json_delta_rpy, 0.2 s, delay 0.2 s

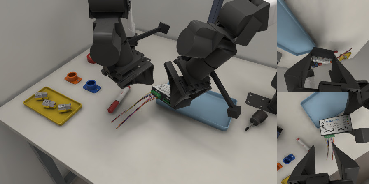R 304 -76 143, -15 22 -96, 37 92 15, 54. L 298 40 103, 0 -50 -86, 88 -41 24, 60. Camera 706 150 511, -63 -39 -68, -52 85 0

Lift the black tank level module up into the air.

{"right": {"position": {"x": 1.0, "y": 0.7, "z": 0.4}, "rotation": {"roll": -0.1, "pitch": 0.1, "yaw": 0.0}}, "left": {"position": {"x": -0.3, "y": 0.3, "z": 0.4}, "grip": 0.67}}
